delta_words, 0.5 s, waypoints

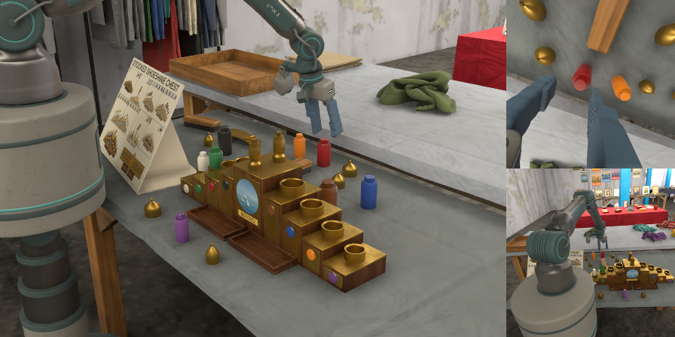R 165 517 1534, 15 98 14, -70 0 71, 55. Base. Camera 1340, -1 38 92, 100 3 0

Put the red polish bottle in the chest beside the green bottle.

R right 3 down 63 near 2 tipaway 0
